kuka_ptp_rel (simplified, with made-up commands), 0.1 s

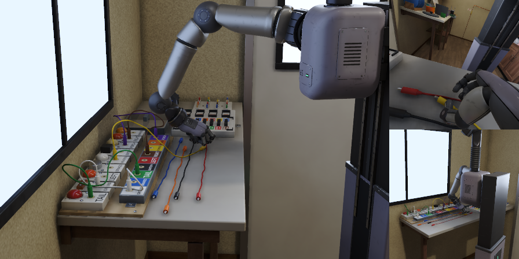R joints 103 33 3 78 -33 -71 -140, 315 -378 19, -27 -44 -86, -85 53 0, 10, tips 15 24 90, 15 56 91, 5 36 62, -8 34 56. Torso joints 828. Base. Camera 586 1248 543, -14 -95 -28, -99 15 0

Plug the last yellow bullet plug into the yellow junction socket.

PTP_REL {A1 -0.90, A2 -0.07, A3 0.29, A4 -0.78, A5 0.12, A6 0.09, A7 -0.17}
GRIP(10.2)
